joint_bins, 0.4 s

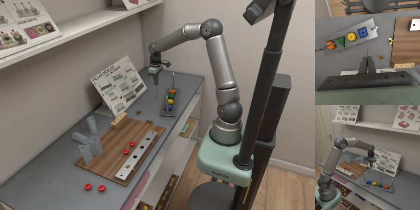R joints 43 23 29 99 -12 59 -10, 517 -172 1026, 3 0 -100, -1 100 0, 4. Torso joints 509. Camera -29 874 1671, 38 -73 -57, -90 -43 -5

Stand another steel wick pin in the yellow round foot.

158 122 120 142 135 117 89 1 128
